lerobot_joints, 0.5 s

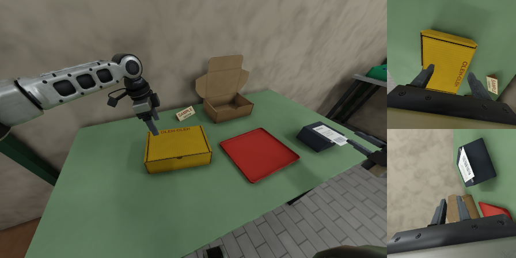R joints 55 114 -110 95 -100 -48 113, 315 -641 930, 98 -17 -12, -9 16 -98, 24. L joints 91 19 -87 74 96 -85 -37, 520 44 946, 0 -17 -98, 100 -2 0, 80. Torso joints 372. Base. Head -12 41. Camera 122 -17 1253, 74 -16 -66, -21 -98 0
{"right_j1.pos": 54.9, "right_j2.pos": 113.7, "right_j3.pos": -109.9, "right_j4.pos": 95.1, "right_j5.pos": -100.3, "right_j6.pos": -48.2, "right_j7.pos": 113.5, "right_grip.pos": 22, "left_j1.pos": 91.5, "left_j2.pos": 19.3, "left_j3.pos": -87.3, "left_j4.pos": 73.5, "left_j5.pos": 96.5, "left_j6.pos": -85.5, "left_j7.pos": -37.0, "left_grip.pos": 73, "t1.pos": 372.1, "forward.pos": 0.0, "left.pos": 0.0, "turn_left.pos": 0.0, "pan.pos": -11.9, "tilt.pos": 41.3}

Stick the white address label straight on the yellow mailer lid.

{"right_j1.pos": 54.2, "right_j2.pos": 109.3, "right_j3.pos": -113.1, "right_j4.pos": 80.9, "right_j5.pos": -102.5, "right_j6.pos": -56.3, "right_j7.pos": 114.1, "right_grip.pos": 22, "left_j1.pos": 91.5, "left_j2.pos": 19.3, "left_j3.pos": -87.3, "left_j4.pos": 73.5, "left_j5.pos": 96.5, "left_j6.pos": -85.5, "left_j7.pos": -37.0, "left_grip.pos": 73, "t1.pos": 372.2, "forward.pos": 0.0, "left.pos": 0.0, "turn_left.pos": 0.0, "pan.pos": -12.1, "tilt.pos": 41.3}
